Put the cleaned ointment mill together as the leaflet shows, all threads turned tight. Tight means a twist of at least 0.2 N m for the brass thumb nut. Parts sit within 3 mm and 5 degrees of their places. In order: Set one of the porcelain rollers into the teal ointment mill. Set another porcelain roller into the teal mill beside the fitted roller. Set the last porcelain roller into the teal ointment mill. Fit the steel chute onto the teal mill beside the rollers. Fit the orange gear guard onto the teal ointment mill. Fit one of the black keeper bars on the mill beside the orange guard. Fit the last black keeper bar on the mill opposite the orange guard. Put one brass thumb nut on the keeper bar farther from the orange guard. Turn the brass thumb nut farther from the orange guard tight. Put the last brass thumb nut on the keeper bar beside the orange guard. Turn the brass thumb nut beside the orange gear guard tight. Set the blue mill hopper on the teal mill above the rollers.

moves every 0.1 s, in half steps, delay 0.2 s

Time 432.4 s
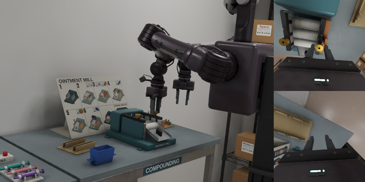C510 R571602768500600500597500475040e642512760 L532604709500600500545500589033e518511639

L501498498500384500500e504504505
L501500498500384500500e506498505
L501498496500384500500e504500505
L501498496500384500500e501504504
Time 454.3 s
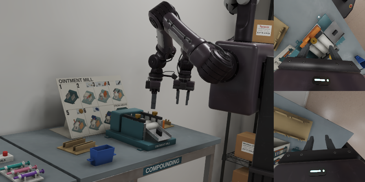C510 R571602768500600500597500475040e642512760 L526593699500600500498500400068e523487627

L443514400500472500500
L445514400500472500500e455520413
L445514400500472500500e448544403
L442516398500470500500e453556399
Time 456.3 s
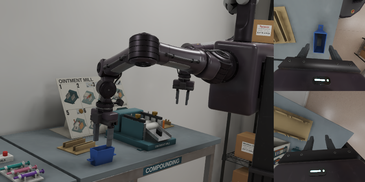C510 R571602768500600500597500475040e642512760 L477616616500600500571500430068e510518555

hold
L502510499
L502528501
L502538501e490518514
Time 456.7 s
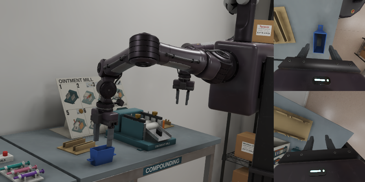C510 R571602768500600500597500475040e642512760 L477617616500600500571500430068e510519556

L502536499e491524511
L501526498
L501512498502500499500
hold
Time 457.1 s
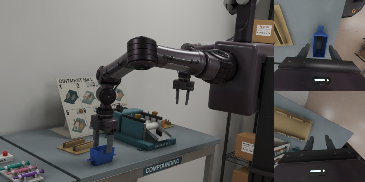C510 R571602768500600500597500475040e642512760 L477625616500600500571500430068e508522557

hold
hold
L502498499
hold
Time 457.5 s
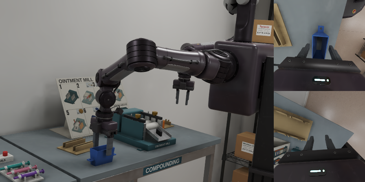C510 R571602768500600500597500475040e642512760 L477625616500600500571500430068e508523557

L503498503
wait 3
L502498499500500500475
hold
hold
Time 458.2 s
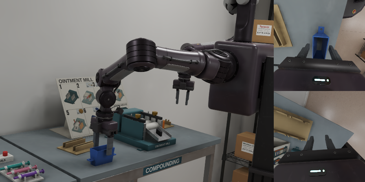C510 R571602768500600500597500475040e642512760 L477625617500600500571500430068e508522557

hold
hold
hold
L502486499
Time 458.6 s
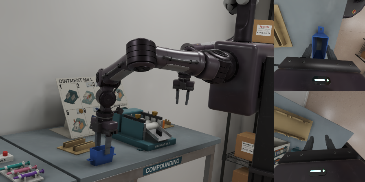C510 R571602768500600500597500475040e642512760 L477625617500600500571500430047e508522557

L502460501
L509434516
L520414538
L529412562
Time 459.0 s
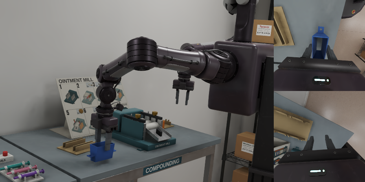C510 R571602768500600500597500475040e642512760 L478617618500600501571500430047e509520556

L537426581
L541442594e478458578
L543452600e484446591
L545458601e489452593
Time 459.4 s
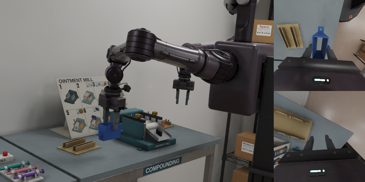C510 R571602768500600500597500475040e642512760 L485601635500600500571500430047e506512567

L545458601e498450597
L543458600e505454599
L544458597e509468598
L545458601e520464601
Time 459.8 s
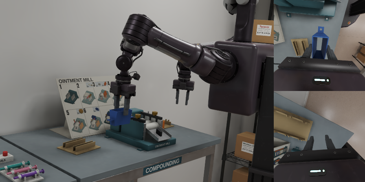C510 R571602768500600500597500475040e642512760 L494592659500600500571500430047e505501588

L543458600e528464600
L543458600
L545460599e543476600
L545476599e550482602
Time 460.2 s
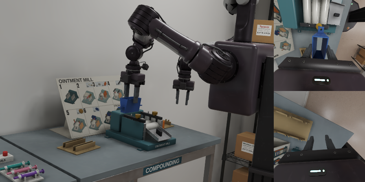C510 R571602768500600500597500475040e642512760 L504583682500600500571500430047e510494609

L542500598
L537532581
L521564550
L508572520
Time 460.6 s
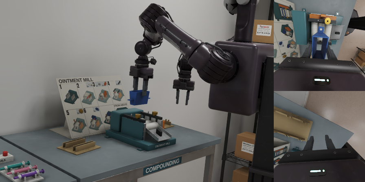C510 R571602768500600500597500475040e642512760 L513583704500600500571500430047e520494630

L503560503
L501538496500498500500e493532512
hold
hold
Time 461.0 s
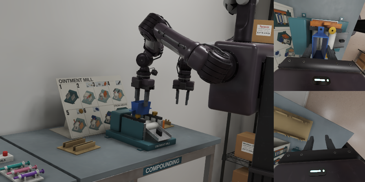C510 R571602768500600500597500476040e642512760 L514596707500600500572500430047e518502635

L501498498
hold
hold
L498500494502500501500
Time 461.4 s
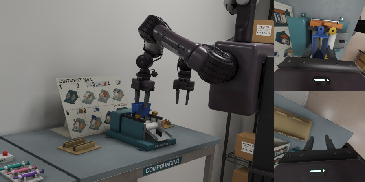C510 R571602768500600500597500475040e642512760 L515596707500600500572500431047e518503635

L501502496
L503506495
L503508497
L501508498
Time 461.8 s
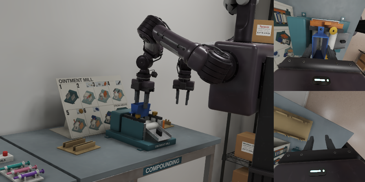C510 R571602768500600500597500475040e642512760 L514597707500600501572501431047e518503634

L501508498
L501512498
L501512498
L501508498
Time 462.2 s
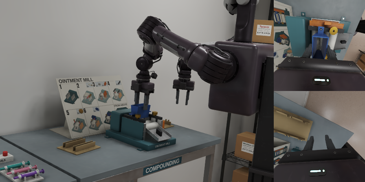C510 R571602768500600500597500475040e642512760 L514600707500600501572501431047e517504635

L503504497502500499500
L503502497
hold
hold
